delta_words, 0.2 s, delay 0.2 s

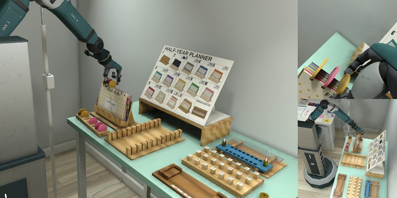R -158 424 1370, -6 100 8, 77 0 64, 29, tips 15 16 124, 15 75 125, 6 45 63. Base. Camera 603, 2 34 94, 100 -5 0

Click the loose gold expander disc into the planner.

R right 2 up 1 away 1 tipnear 7 ccw 1 tipleft 5 open 1t500500500i500502500m500498507 B500500500
